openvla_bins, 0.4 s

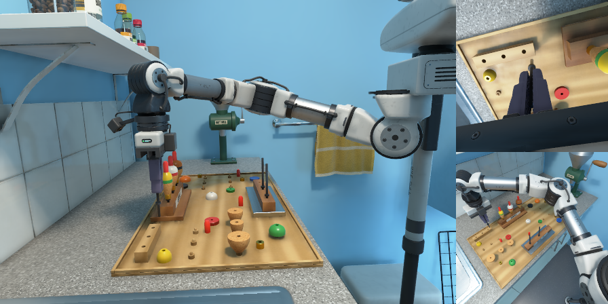R -152 73 618, 3 98 19, -2 -19 98, 5. Base. Camera 299, -3 -98 -19

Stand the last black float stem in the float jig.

177 106 175 128 128 128 0 128 128 128
